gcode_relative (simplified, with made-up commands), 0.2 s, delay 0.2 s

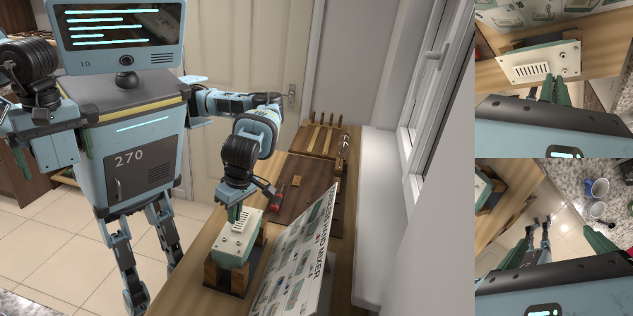R 328 -281 417, 0 0 -100, 0 -100 0, 110. L 501 48 201, -10 -1 -100, 9 -100 0, 7. Base. Camera 990 -383 760, -64 58 -50, 66 75 2

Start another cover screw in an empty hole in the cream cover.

T2 G91 G1 X1.0 Y-12.9 Z-10.4 A0.1 B0.2 C3.4 S0.3
